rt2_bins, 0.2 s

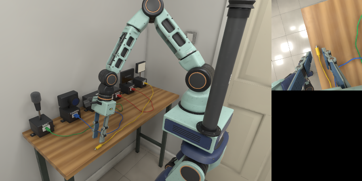R 338 324 73, -1 24 -97, 100 1 0, 36. Base. Camera -203 752 622, 56 -72 -42, -77 -63 4

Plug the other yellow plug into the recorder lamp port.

0 129 126 113 128 128 130 208 128 128 128
